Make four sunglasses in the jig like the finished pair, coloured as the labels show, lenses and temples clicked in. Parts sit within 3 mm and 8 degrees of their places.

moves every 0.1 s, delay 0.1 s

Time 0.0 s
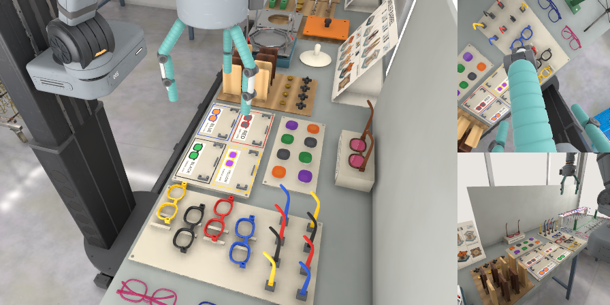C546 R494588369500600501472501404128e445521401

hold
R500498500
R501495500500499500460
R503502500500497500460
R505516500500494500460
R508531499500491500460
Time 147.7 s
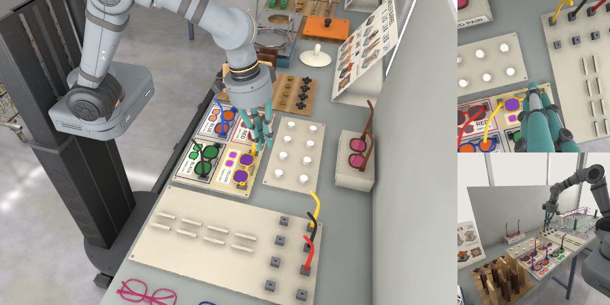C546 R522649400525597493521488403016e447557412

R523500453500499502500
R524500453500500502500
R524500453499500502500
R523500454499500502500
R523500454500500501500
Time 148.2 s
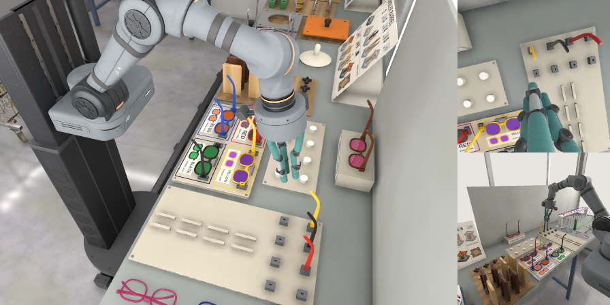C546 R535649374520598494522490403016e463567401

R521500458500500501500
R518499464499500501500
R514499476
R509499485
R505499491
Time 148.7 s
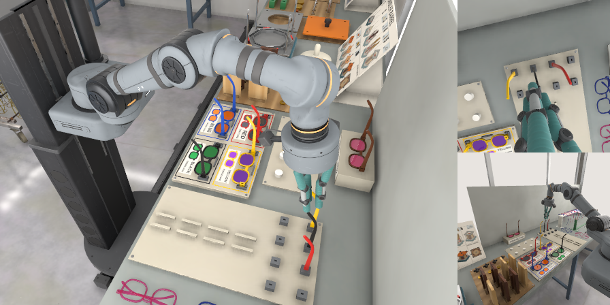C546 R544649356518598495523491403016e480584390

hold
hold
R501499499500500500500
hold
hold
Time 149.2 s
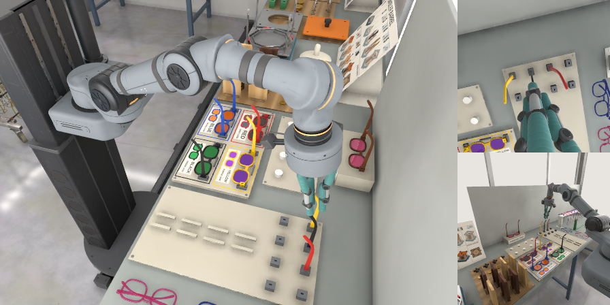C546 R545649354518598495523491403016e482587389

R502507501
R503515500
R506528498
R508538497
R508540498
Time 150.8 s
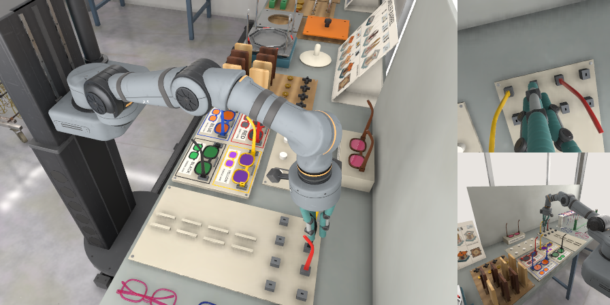C546 R550673353518598495523491403014e485597386

hold
hold
hold
R501495500
R501486500
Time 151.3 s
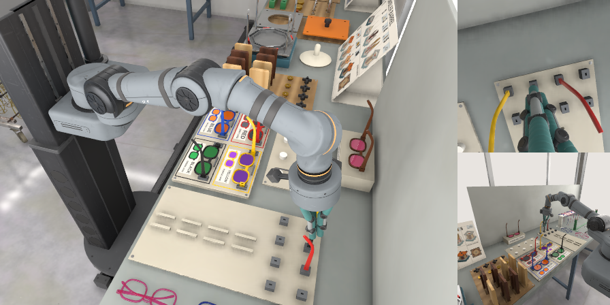C546 R550673353518598495523491403005e485597386

R498476505
R492469514
R483473525
R475487538
R470500545
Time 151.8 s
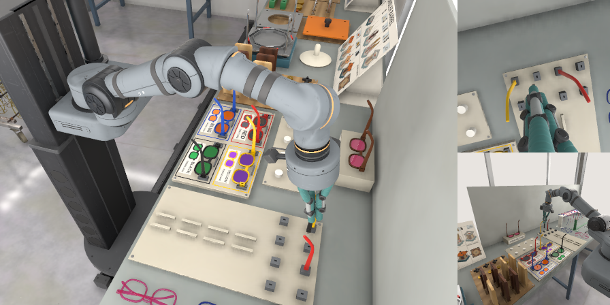C546 R546661359519598494523490403005e480586390

R468504548
R467505549e468476520
R468506549
R468506547501500501500
R469506547
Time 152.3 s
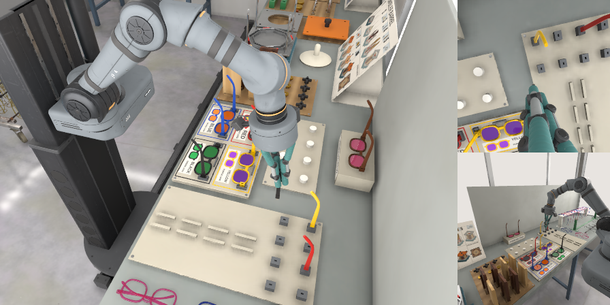C546 R529662384519598494522489403005e462569402

R469505547
R469505548
R469506548
R469506547
R469505547
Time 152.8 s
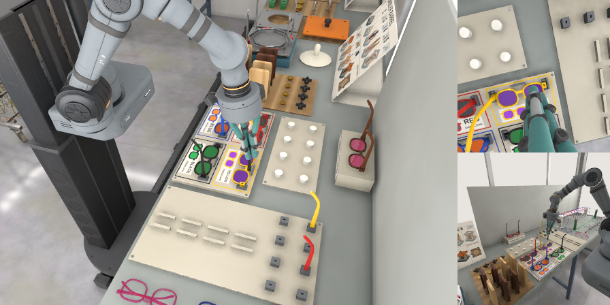C546 R512665410519598493522489403005e448561414

R470505547
R471505545
R473505542
R478504534
R485502523
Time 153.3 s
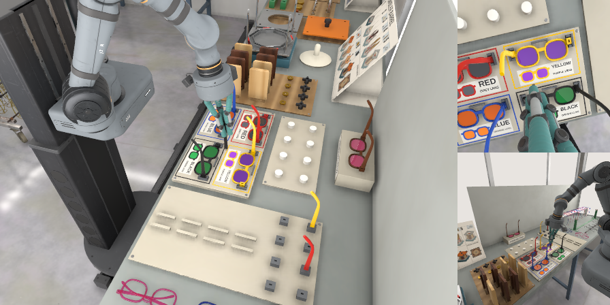C546 R496667434519598493522489403005e440557423

R492502513
R496501506
R499500503501500500500
R500500501
hold
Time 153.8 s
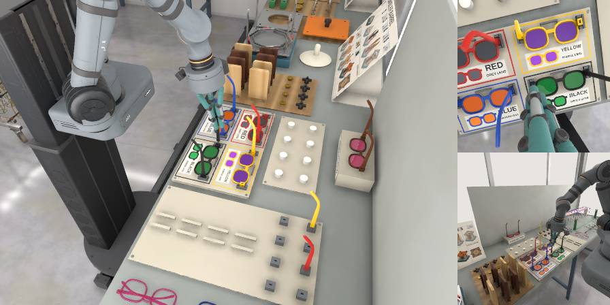C546 R491668442518598494522490403005e438556426

hold
R499502499501501502500
R498504499502502502500
R499504500501501501500
R499503500
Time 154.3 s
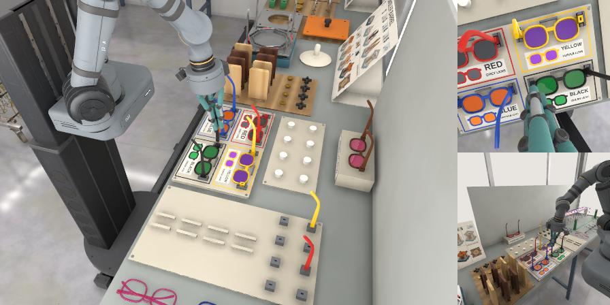C546 R491669441517599496521492403005e439556425

R500503500
R500504500
R500506500
R500508500
R500508500
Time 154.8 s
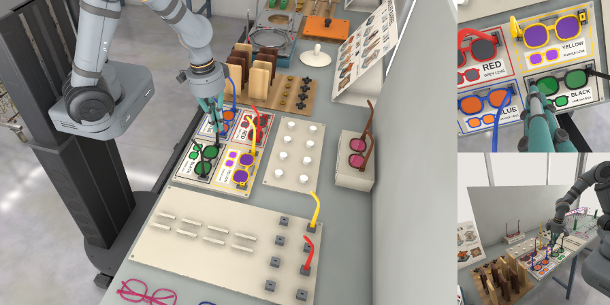C546 R490671441516599495521492403005e440557426

R500507500
hold
hold
R500504499
R500501499500500500510
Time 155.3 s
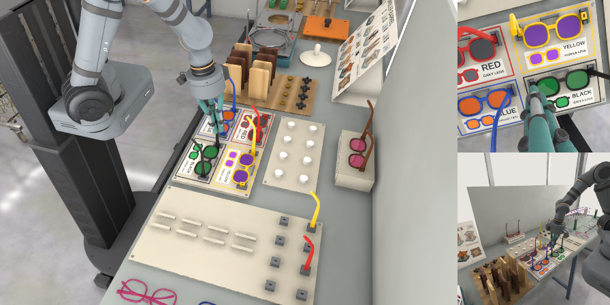C546 R490672441516599495521492403005e441558427

hold
R500501500
hold
R500497500
R500490500
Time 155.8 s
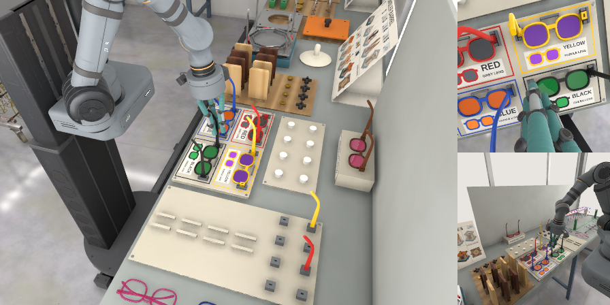C546 R490673441516599495521492403016e441558427

R500481500
R500466500
R502455498
R508458490
R515468481
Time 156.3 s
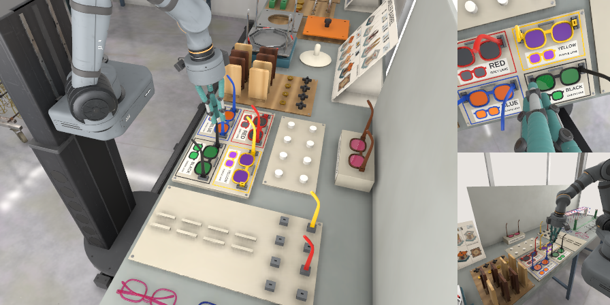C546 R491658441517599496521492403016e434554422

R525483469
R533495460
R536500455499500501500
R536500454e527512489
R536500454
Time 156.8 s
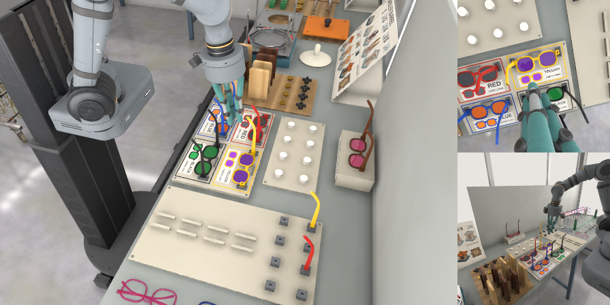C546 R504649424515599496521493403016e439555418

R535500454
R536500455
R537501455
R536501455499499499500
R536500455
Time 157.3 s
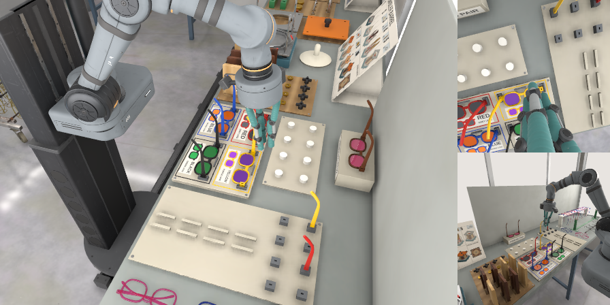C546 R524649400515599496522493403016e456563410

R536500455
R535501457499500500500
R532501459
R529500465
R521500474
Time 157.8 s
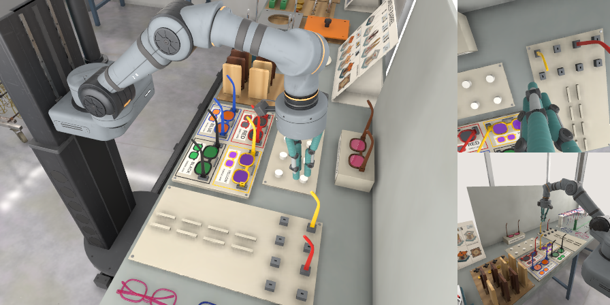C546 R543649377514599497523494403016e477577400

R514500483
R507499491
R504499496
R502500499
hold
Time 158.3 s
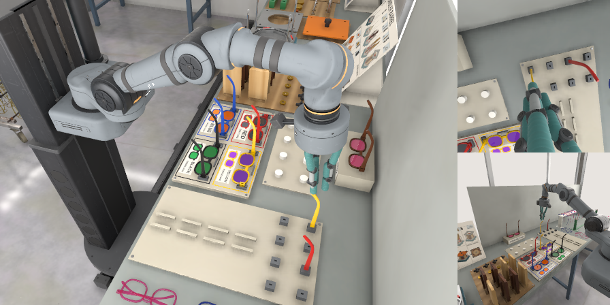C546 R550649368515599496523493403016e486586396

hold
hold
R501507500
R503517499
R505531498
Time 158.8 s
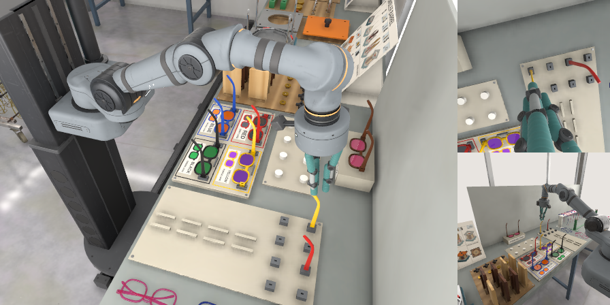C546 R550651368515599496523493403016e486586396

R507540497
R507541498e503519494
R507536498
R505526498
R503516500
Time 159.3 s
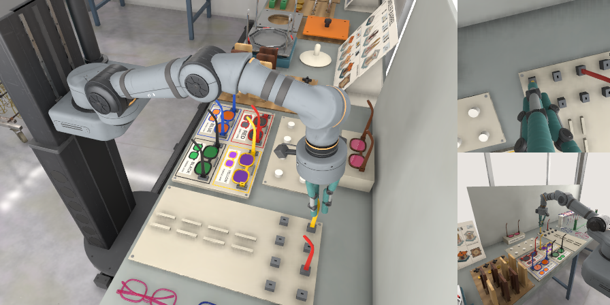C546 R553671367514599496523493403016e488594394

R501508500
R500503500
hold
hold
hold
R500500499499500500484
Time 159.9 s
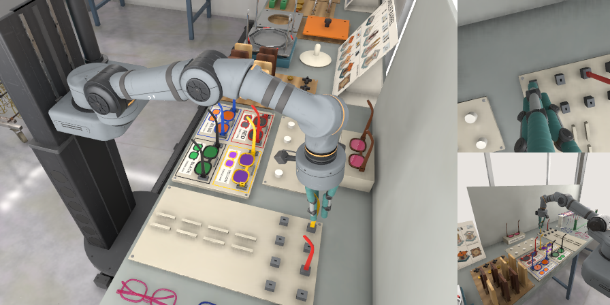C546 R554674367515599496523493403016e489597393

hold
hold
hold
hold
hold
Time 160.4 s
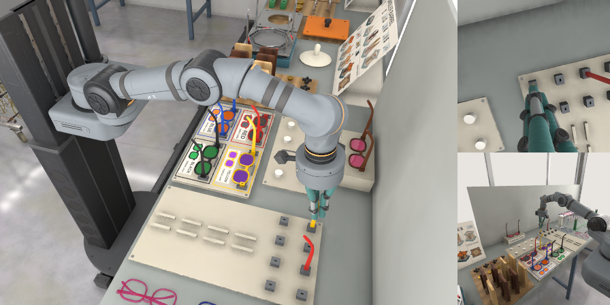C546 R554674367515599495523492403006e489596393

hold
hold
R501495500
R501487500
R496482504
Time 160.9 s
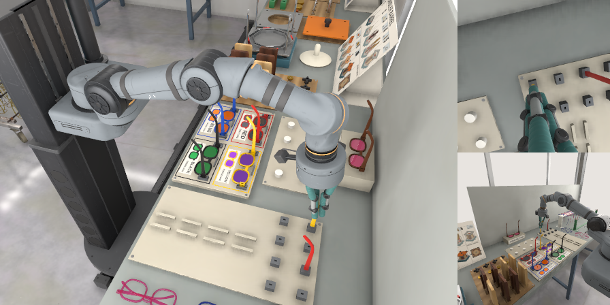C546 R554673367514599495523492403005e489596394

R486484512
R475489520
R464497527501500500500
R458502533
R455504535
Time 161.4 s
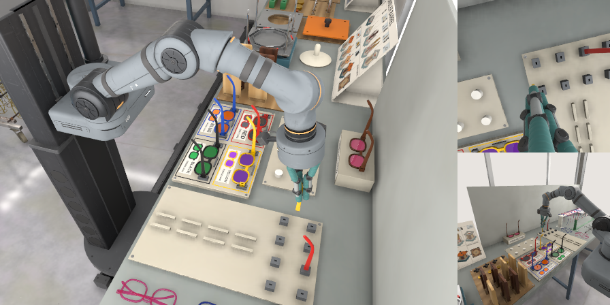C546 R542667377516599494522491403005e477583397

R455504536e464480513
R456504536
R458504533
R462504530
R471503524
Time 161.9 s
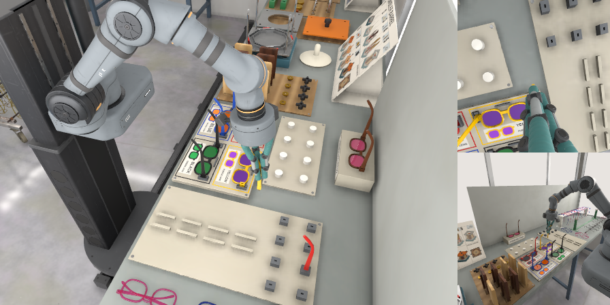C546 R518669395516599494522491403005e456570405

R480502517
R488502509
R494502504
R498500502
hold
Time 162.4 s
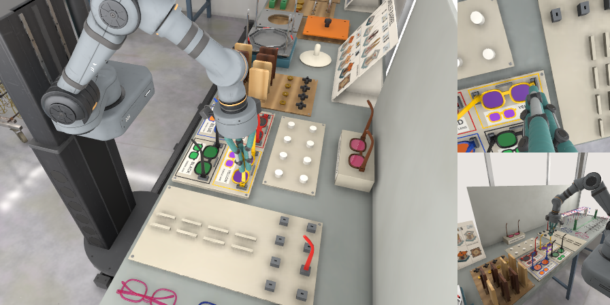C546 R510670401515599495522492403005e449566408

hold
hold
R500502500501499501500
R499504501501499503500
R500504501
R500503500
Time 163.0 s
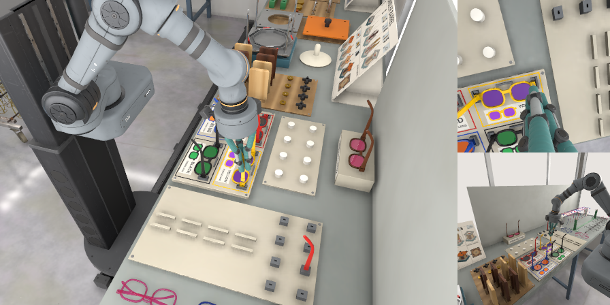C546 R509671402513599496523493403005e450566408

R499503500
R499504500
R500507500
R500509500
R500509500
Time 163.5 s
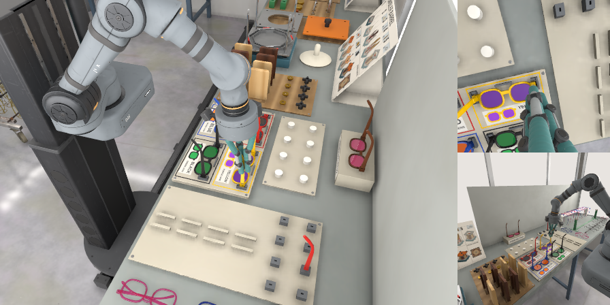C546 R509673402512599496523493403005e451567408

R500509500
hold
hold
R500505500
R500501500500500500510
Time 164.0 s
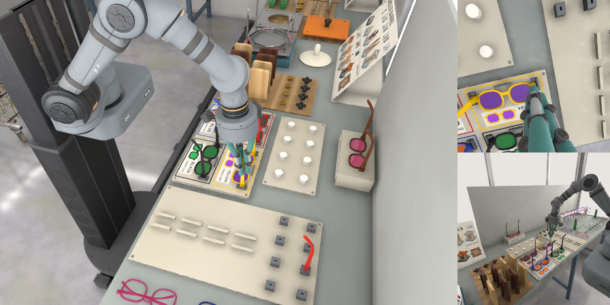C546 R509674402512599496523493403005e452568408

hold
R500500500
R500499500
R500498500
R500491500
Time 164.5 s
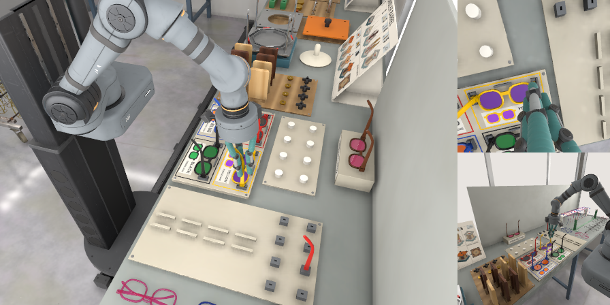C546 R509674402512599496523493403016e452568408

R500481500
R501466500
R501455498
R505457490
R510466479499500499500
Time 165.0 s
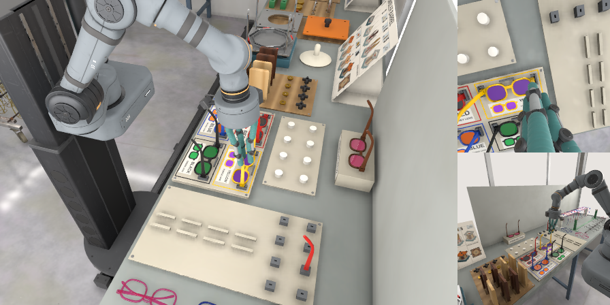C546 R509660401513599496523493403016e447563409

R517482465499500498500
R522493454499500497500
R524498449499500497500
R524499449499500497500
R524498449498500496500e519521475
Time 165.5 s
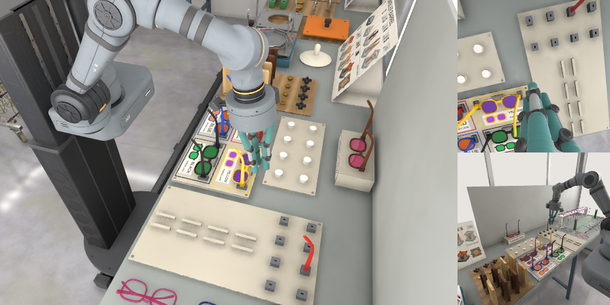C546 R519650382517599496523492403016e451565401

R524498449498500496500e519521476
R524498448498501496500e522521476
R525499451498501496500
R523499454498500496500
R519499460498500496500
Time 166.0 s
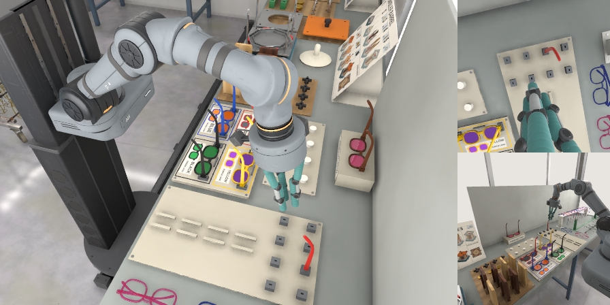C546 R532649355522597494522489403016e464577387

R514499471
R509499482
R506499490499500499500
R503500495
hold
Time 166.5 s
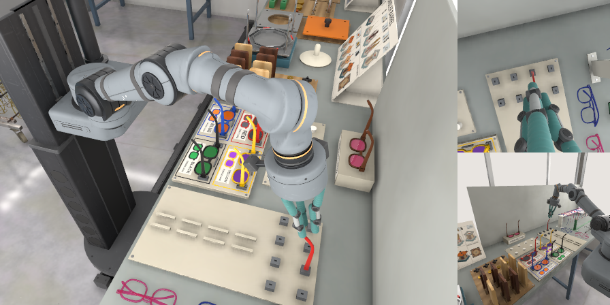C546 R539649341526596493522487403016e473587380

hold
hold
R502505499
R505513498
R508526497
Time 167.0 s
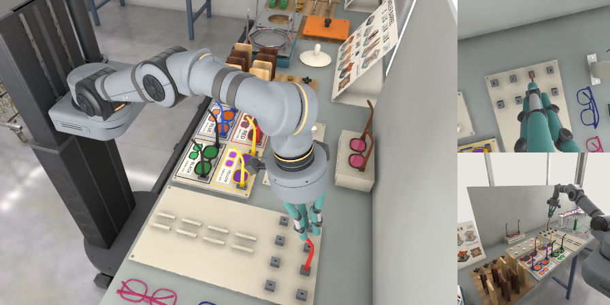C546 R540650340526596493522487403016e473587380

R511535497
R510535497
R509530498
R506521498
R504513498
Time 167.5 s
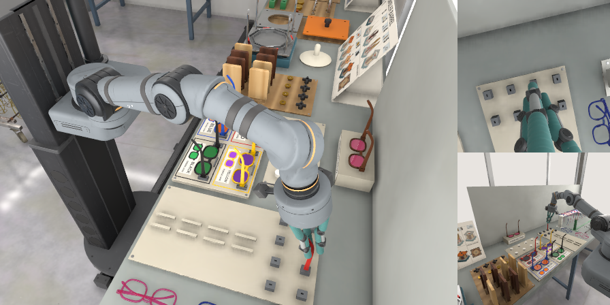C546 R545667339526596493522487403016e477596378

R502506499
R501503500
hold
hold
hold
R500500500500501500484
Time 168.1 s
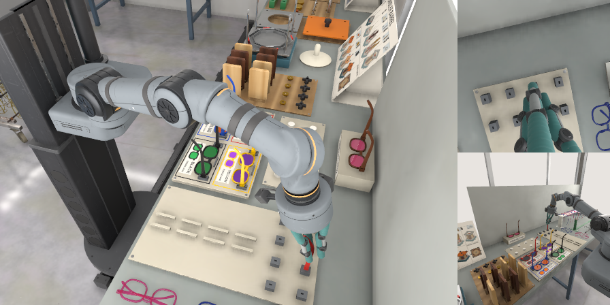C546 R546670338526596492522486403016e478598378

hold
hold
hold
hold
hold
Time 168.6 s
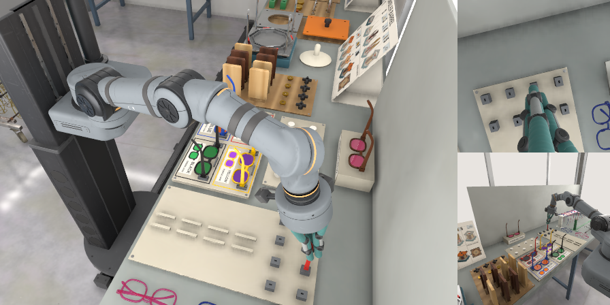C546 R545670338526596492521487403006e478598378

R501495500
R501487500
R501481506
R499480517e490483509
R497486532
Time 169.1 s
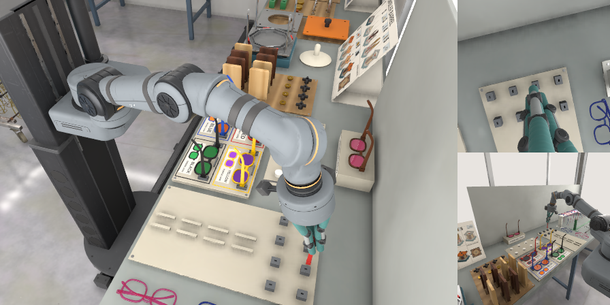C546 R546664340526596492521486403005e478595379

R495494545
R495500553
R495502556500499500500
R496502556
R496502556
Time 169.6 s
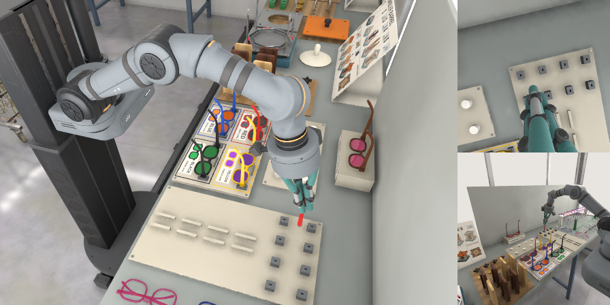C546 R543662366527596491521485403005e469582391

R496502556
R495502555e493492526
R495502555501500500500e493493526
R495501555e495493526
R496502556e497496526
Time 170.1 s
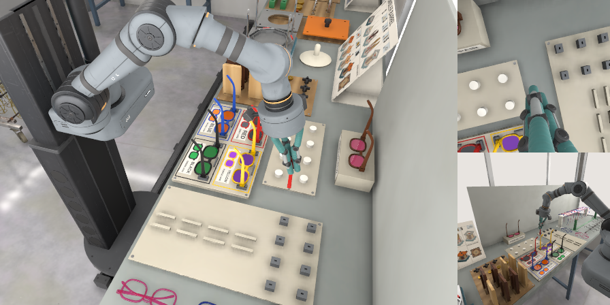C546 R540663397527596491521485403005e464576406

R496502555
R495502555
R496502555
R496502554
R495501555
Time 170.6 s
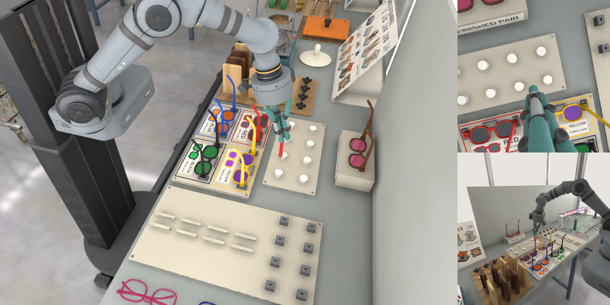C546 R537664427527596491521485403005e463573421

R495501555501500500500
R495502556
R496502555
R496502555
R496502552e506509529
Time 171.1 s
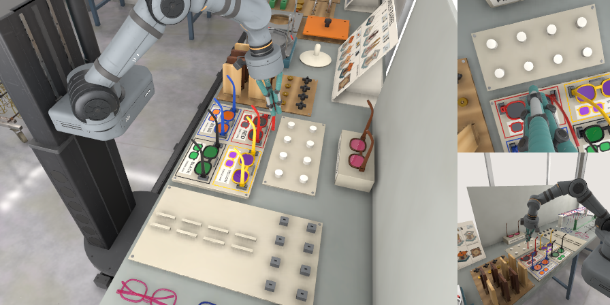C546 R535665457526596492521486403005e465574437

R496502548e504509526
R497501537e503506520
R498501524
R499500514
R499500507
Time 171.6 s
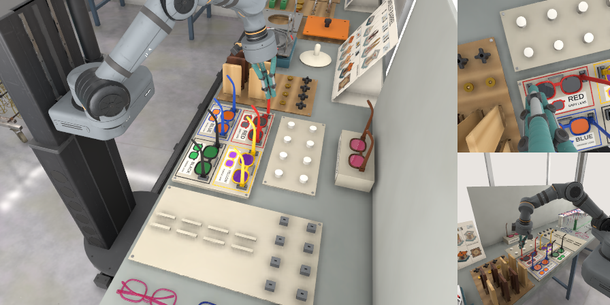C546 R533666478526596492521486403005e468577450

hold
hold
R500500500
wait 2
R499502500501501502500
R498504500502502503500
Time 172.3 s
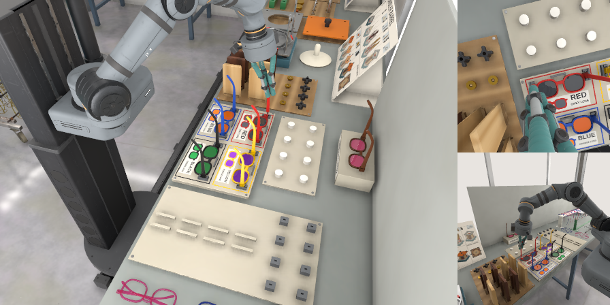C546 R532666479526596492521486403005e468578451

R499504500
R499503500
R499503500
R500504500
R501506500
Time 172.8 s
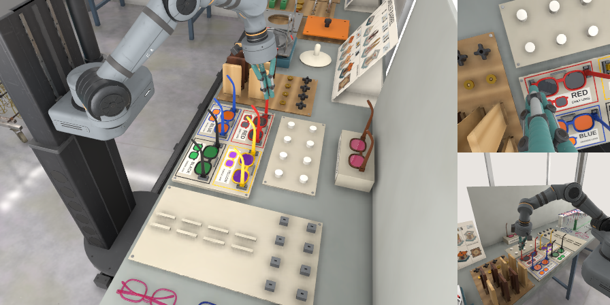C546 R532668479524597493520488403005e469579450

R500508500
R500509500
R500510499
R500510499
hold
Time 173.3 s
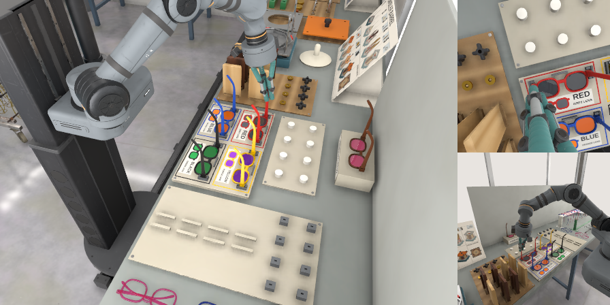C546 R532670479524597493520488403005e470580451

hold
R500506500
R500502500500501501510
R500501499
R500501500500500500500
hold
R500498500500500500534
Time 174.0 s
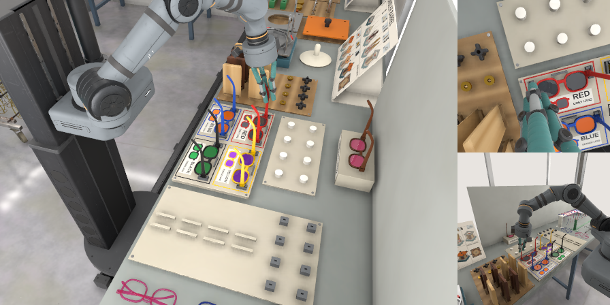C546 R532670479523597493519488403016e470580451

R500490500
R500479500
R497463501
R494452501
R489450503
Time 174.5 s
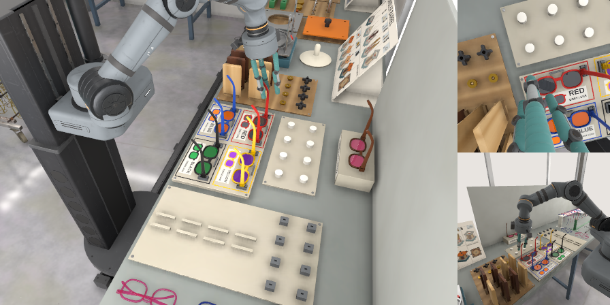C546 R532661479523597493519489403044e468575450

R486457504
R487470505
R490484503
R494494502
hold
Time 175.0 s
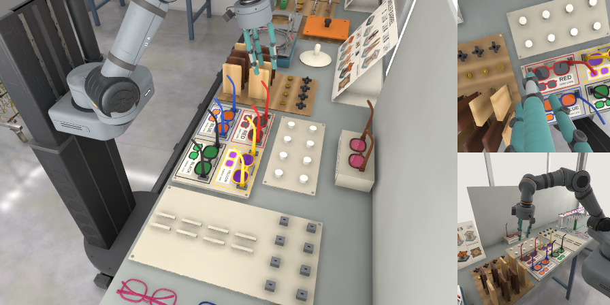C546 R525641481524597493520489403050e462566448

R500500500
hold
hold
hold
hold
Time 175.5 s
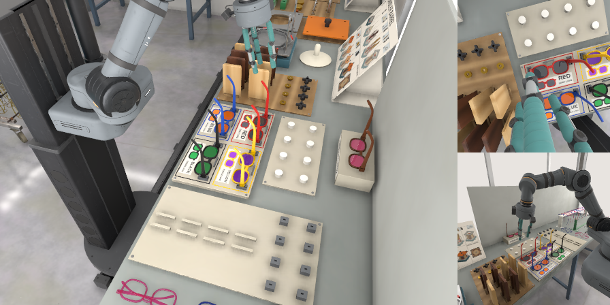C546 R525640481523597493520488403050e462566448

hold
hold
hold
hold
hold
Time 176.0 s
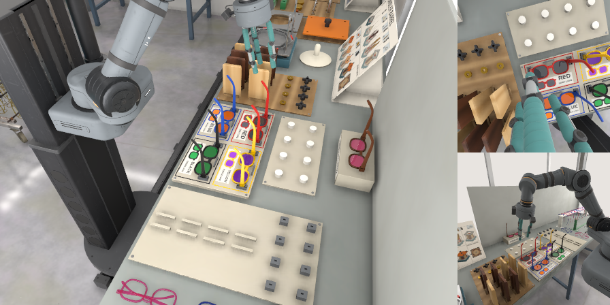C546 R525640481523597493520488403050e462566448

done
